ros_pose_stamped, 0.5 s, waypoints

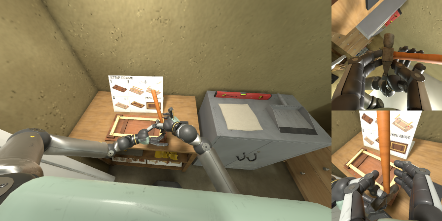R 494 59 209, 63 55 -55, 59 -80 -12, 34, tips 0 -27 145, 23 25 146, 0 24 146, -23 25 147. L 440 53 166, 38 -93 5, 65 30 70, 14, tips 0 16 144, 23 -17 146, 0 -16 146, -23 -78 145. Base. Head 5 52. Camera 129 8 765, 62 5 -79, 8 -100 0
right_pose: {position: {x: 0.4945, y: 0.0592, z: 0.2093}, orientation: {x: -0.846, y: -0.246, z: -0.430, w: 0.198}}
right_gripper: {position: 0.0340}
right_thumb: {thumb_x: 0.0000, thumb_y: -0.0273, thumb_z: 0.1446}
right_index: {index_x: 0.0230, index_y: 0.0247, index_z: 0.1463}
right_middle: {middle_x: 0.0000, middle_y: 0.0244, middle_z: 0.1462}
right_ring: {ring_x: -0.0230, ring_y: 0.0249, ring_z: 0.1465}
left_pose: {position: {x: 0.4395, y: 0.0529, z: 0.1662}, orientation: {x: 0.574, y: 0.383, z: -0.145, w: 0.709}}
left_gripper: {position: 0.0144}
left_thumb: {thumb_x: 0.0000, thumb_y: 0.0165, thumb_z: 0.1437}
left_index: {index_x: 0.0230, index_y: -0.0170, index_z: 0.1461}
left_middle: {middle_x: 0.0000, middle_y: -0.0156, middle_z: 0.1458}
left_ring: {ring_x: -0.0230, ring_y: -0.0784, ring_z: 0.1447}
base: {forward: 0.0000, left: 0.0000, turn_left: 0.000}
head: {pan: 0.081, tilt: 0.901}

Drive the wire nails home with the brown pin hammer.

right_pose: {position: {x: 0.4531, y: 0.0078, z: 0.2141}, orientation: {x: -0.832, y: -0.262, z: -0.445, w: 0.202}}
right_gripper: {position: 0.0342}
right_thumb: {thumb_x: 0.0000, thumb_y: -0.0270, thumb_z: 0.1446}
right_index: {index_x: 0.0230, index_y: 0.0242, index_z: 0.1463}
right_middle: {middle_x: 0.0000, middle_y: 0.0237, middle_z: 0.1461}
right_ring: {ring_x: -0.0230, ring_y: 0.0247, ring_z: 0.1466}
left_pose: {position: {x: 0.4394, y: 0.0528, z: 0.1668}, orientation: {x: 0.574, y: 0.381, z: -0.144, w: 0.710}}
left_gripper: {position: 0.0000}
left_thumb: {thumb_x: 0.0000, thumb_y: -0.0019, thumb_z: 0.1349}
left_index: {index_x: 0.0230, index_y: -0.0001, index_z: 0.1387}
left_middle: {middle_x: 0.0000, middle_y: 0.0003, middle_z: 0.1387}
left_ring: {ring_x: -0.0230, ring_y: -0.0785, ring_z: 0.1446}
base: {forward: 0.0001, left: 0.0001, turn_left: 0.000}
